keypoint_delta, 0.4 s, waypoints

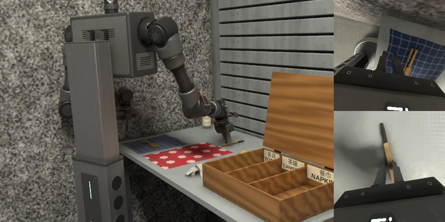R 299 620 2029, 24 96 14, 51 0 -86, 19. L -261 542 2112, -7 99 12, 87 0 48, 16. Base. Camera 639, -1 21 98, 100 6 0

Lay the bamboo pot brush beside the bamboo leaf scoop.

R499494500510500483491500516 L500500500 B500500500
